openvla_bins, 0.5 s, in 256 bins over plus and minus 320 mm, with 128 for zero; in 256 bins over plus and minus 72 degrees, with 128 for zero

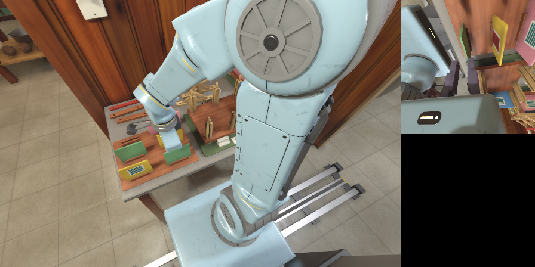R -100 23 568, 1 58 81, -41 -74 53, 17. Base. Camera 611, 0 -58 -81

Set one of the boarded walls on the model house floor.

127 133 134 128 128 128 59 128 128 128
